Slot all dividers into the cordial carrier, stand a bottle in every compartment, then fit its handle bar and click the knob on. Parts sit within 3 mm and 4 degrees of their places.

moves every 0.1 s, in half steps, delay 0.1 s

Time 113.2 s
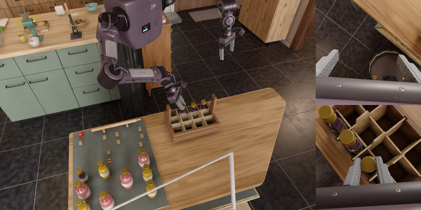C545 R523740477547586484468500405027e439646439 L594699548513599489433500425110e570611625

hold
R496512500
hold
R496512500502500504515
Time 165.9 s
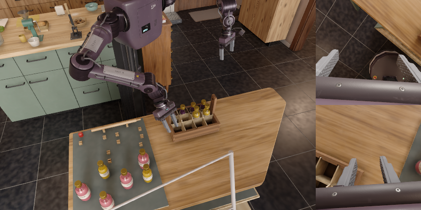C545 R501724422534585460423500436042e406631439 L594699548513599489433500425110e570611625

R408500437500530500500
R406500439500530500500
R402500445500528500500
R398500449502528500500
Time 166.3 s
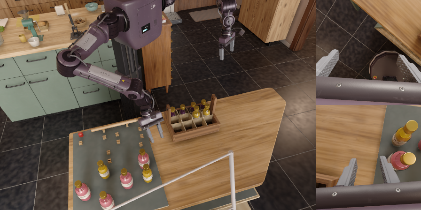C545 R483725409525585454412500453042e397630443 L594699548513599489433500425110e570611625

R396500456502528502500
R395500460500528502500
R395500466500528500500
R393500468500528500500
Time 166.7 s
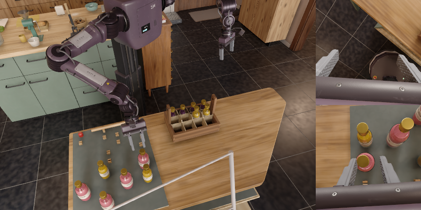C545 R461725398514586451404500473042e386627449 L594699548513599489433500425110e570611625

R391500468500526500500
R391500470500526500500e467494531 Le502500498
R393498472500528502500e473496525
R399498473502526500500e479496525
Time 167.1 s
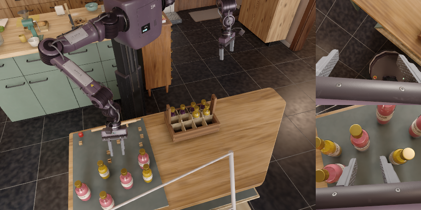C545 R437725390504586449400500493042e377624457 L594699548513599489433500425110e570611625

R415500477502522500500e484498515
R439500484500516500500
R468498493
hold
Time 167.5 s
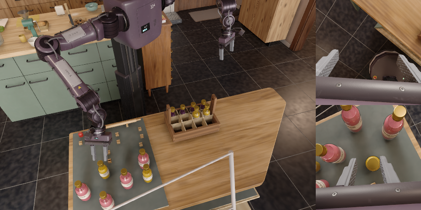C545 R417726385495587450401500510042e372623461 L594699548513599489433500425110e570611625

hold
hold
hold
hold
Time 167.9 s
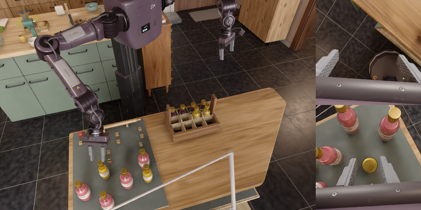C545 R417725384495587450401500510042e372623461 L594699548513599489433500425110e570611625

R500498504
hold
R500498504
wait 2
R500522504
R500546504
R500554502
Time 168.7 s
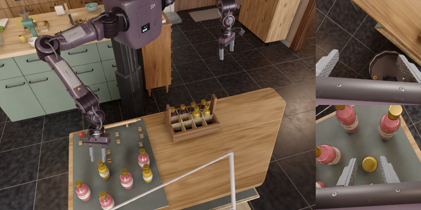C545 R417729385495587450401500510042e373624461 L594699548513599489433500425110e570611625

R500548502
R500526504
hold
hold
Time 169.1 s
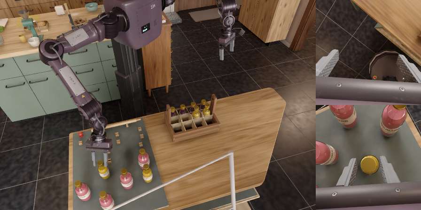C545 R418738385495587450401500510042e378625456 L594699547513599489433500425110e570611625

hold
R500498502500500500460
R500498502500500500460
R500498502500500500460
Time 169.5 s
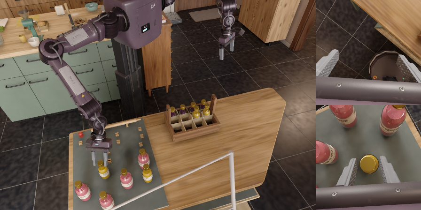C545 R417737385495587450401500510042e377625456 L594699548513599489433500425110e570611625

hold
R500498502500500500462
hold
hold
hold
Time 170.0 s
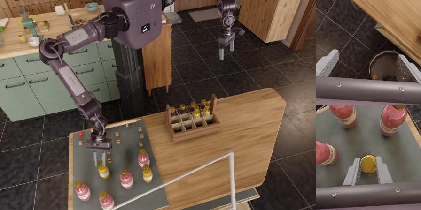C545 R418737385495587450401500510027e378625456 L594699548513599489433500425110e570611625

R500494502
R500472502
R500444504
R508416508498498500500
R521404515498494500500e471494537
